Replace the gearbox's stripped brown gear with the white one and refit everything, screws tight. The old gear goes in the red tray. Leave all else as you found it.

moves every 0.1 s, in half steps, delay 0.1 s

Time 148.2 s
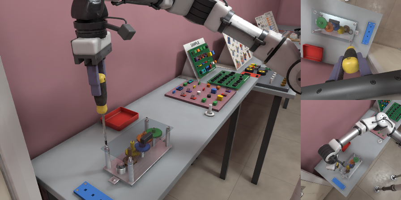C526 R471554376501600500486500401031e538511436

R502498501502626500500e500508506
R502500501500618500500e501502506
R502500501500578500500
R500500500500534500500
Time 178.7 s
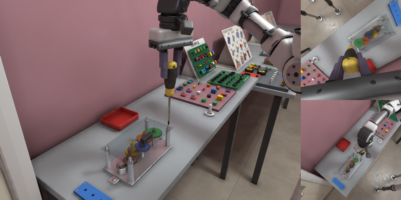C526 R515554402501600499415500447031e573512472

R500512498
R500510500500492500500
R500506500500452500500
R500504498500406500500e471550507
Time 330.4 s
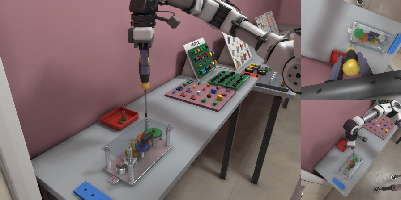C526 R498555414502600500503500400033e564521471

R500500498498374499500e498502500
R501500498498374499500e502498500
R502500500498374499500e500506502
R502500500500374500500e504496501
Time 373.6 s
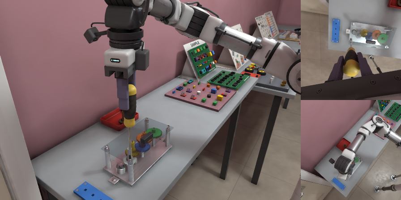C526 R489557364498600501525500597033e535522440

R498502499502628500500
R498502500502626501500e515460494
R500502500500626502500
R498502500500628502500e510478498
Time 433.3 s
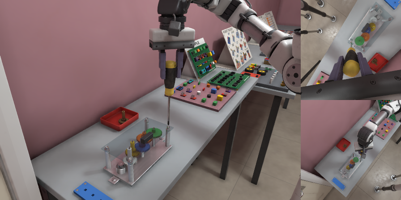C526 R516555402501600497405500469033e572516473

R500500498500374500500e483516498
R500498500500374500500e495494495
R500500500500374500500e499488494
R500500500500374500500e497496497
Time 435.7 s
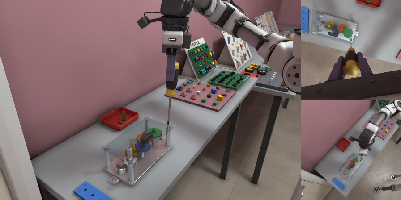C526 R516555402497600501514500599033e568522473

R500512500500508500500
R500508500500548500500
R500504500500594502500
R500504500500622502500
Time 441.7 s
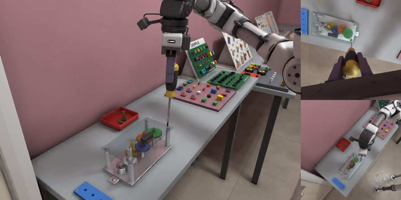C526 R515556402497600501518500598033e568523474

R500510502500622500500
R500510500500628500500e518456489
R500510500500628500500e510468489
R500510500500628500500e499492494
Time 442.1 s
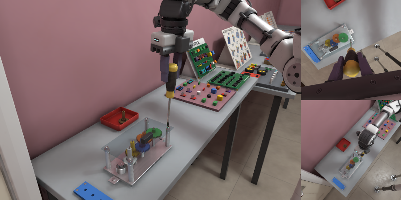C526 R515556402498600503583500555033e571513472

R500510500500630500500e496502499
R498510500500630500500e496504499
R498510500500630500500e496504501
R500510500500628500500e501504504
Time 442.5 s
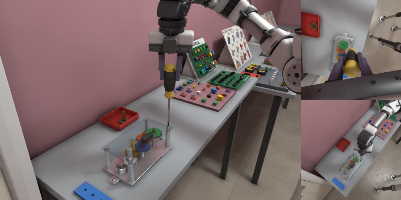C526 R515556402501600504596500471033e571511470

R500510500500628502500e504506507
R500510502499628502500e502514508
R499510502499630502500e505506505
R498510500500630502500e508504506
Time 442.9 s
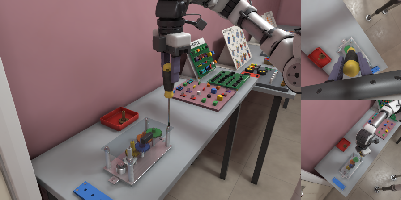C526 R516556402503600502539500408033e571512470

R498510500500630502500e504510507
R498510500500628502500e506510509
R499510502500630502500e508508508
R499510502500630502500e508510508
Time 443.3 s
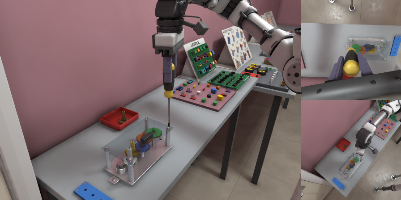C526 R516557402504600499454500411033e572512471

R499510502500630502500e506512509
R499510502500628502500e510502506
R500510500502628501500e509498504
R500508500502620501500e513490501
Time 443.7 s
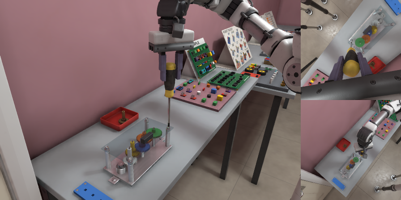C526 R516557402501600496402500479033e573513473

R500502500500576500500
R499494502500518500500
R498492500500450500500
R500492500500404500500
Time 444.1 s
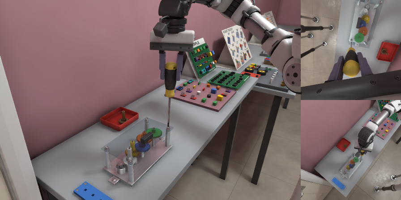C526 R516556402499600497401500517033e575512473

R500498500500380500500
R500500500500374500500
R498500500500374500500e481520499
R500500500500374500500e495494495
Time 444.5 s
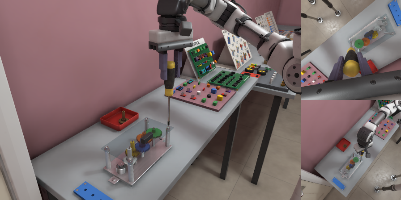C526 R516555402502600497420500440033e569520474

R500500500500376500500e495494495
R500500500500374500500e495496495
R498500500500374500500e494494493
R500500500500374500500e497496497
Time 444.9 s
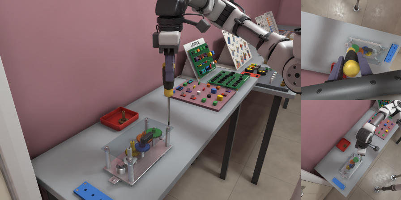C526 R516556402503600500483500401033e567520473

R500500500498374499500e497496497
R500500500498374499500e498500499
R500498500500374500500e500496498
R500500498500374500500e502496500
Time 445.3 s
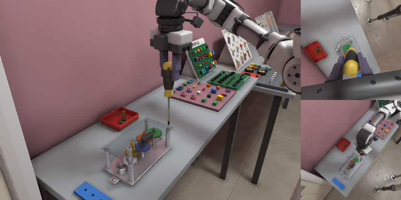C526 R515555402503600502572500431033e567519472

R500500500500374500500e500504502
R500500500500374498500e503502503
R500500500498374500500e507500504
R500498500500374500500e507500504
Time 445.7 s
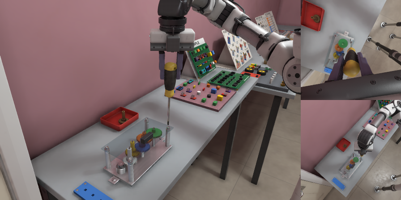C526 R515556402500600504599500511033e567520472

R502500500500374500500e507502504
R502500500500374498500e501510504
R500500500500374498500e503506505
R500500500500382500500e505504505
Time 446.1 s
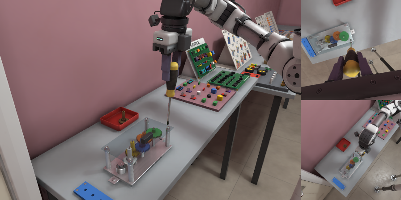C526 R516555402497600502556500583033e568520473

R500500500500422500500e507498504
R502500500500466500500
hold
R500500500
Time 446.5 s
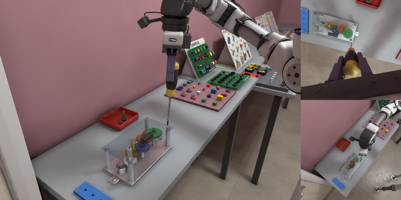C526 R516555402496600501514500599033e569521474

hold
R500502500
R500504500500500498500
R500510498
R498514499
R500512500500524500500
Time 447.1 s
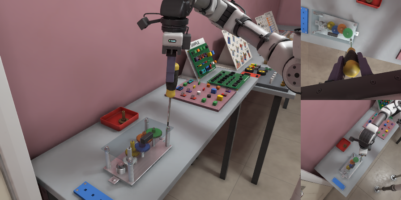C526 R516556402497600500514500599033e569521474

R500506500500566502500
R500506500500600502500
R498506500500612500500
R498506500500614500500e510472491
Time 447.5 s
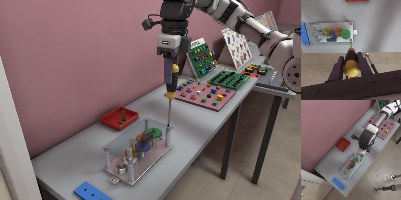C526 R516557402497600502549500587033e571516473

R498506500500616500500e501490496
R500506500500616502500e497498497
R498506500500616502500e494504500
R498506500500616502500e498500499
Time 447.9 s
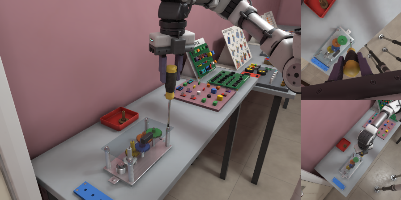C526 R515557402499600503593500537033e572512471

R498506500500616500500e494506500
R498506500500616502500e503494497
R498506500500616502500e500500500
R498506500500592502500
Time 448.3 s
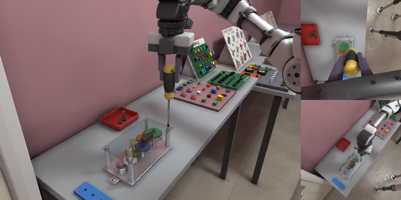C526 R515557402502600503587500451033e571512471

R498506500500550502500
hold
hold
hold
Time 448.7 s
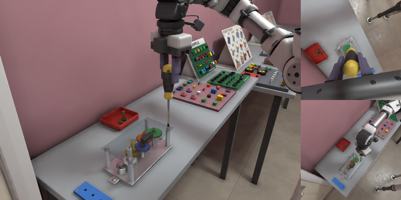C526 R515557402503600502560500420033e572510470

R498506500500536502500e493518506
R498506500500568502500e497514505
R499506502500588502500e498516507
R499506502500590502500e505504505
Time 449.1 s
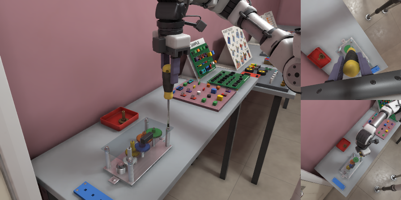C526 R515557402503600501542500409033e571512471

R499506502500592502500e507500502
R498506500500586502500e505502503
R498506500500558502500
R498506500500528500500
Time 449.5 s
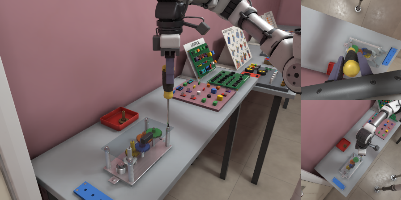C526 R515557402503600499485500401033e572513472

R500506500500510500500
hold
hold
R500506502500546500500e501506504
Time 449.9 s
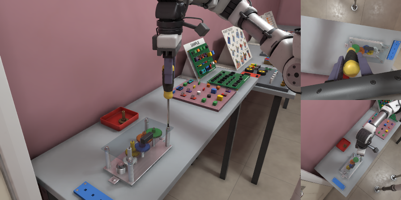C526 R515557402503600499475500403033e572513472

R500506502500580500500e505504505
R500506502500570500500
hold
hold
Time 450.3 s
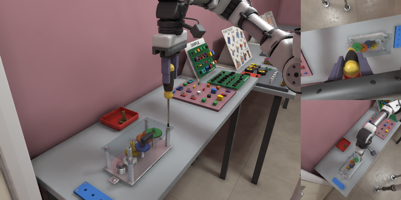C526 R515557402502600498444500417034e572513472

hold
R500496500500496498507
R499484504500486500500
R500466516502478500500
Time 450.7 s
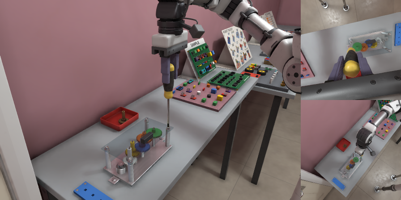C526 R515557402502600498444500417033e573513472

R503454536503468503500
R506466571502438510500
R507486601502406514500e548576552
R507500610500388516500e552602557
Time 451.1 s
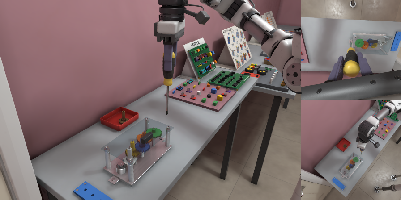C526 R516550409500600500465500406033e576515475

R507502599498382517500e547604546
R506500587496380517500e540604535
R508502580492380517500e539590525
R508510574489384515500e546566519
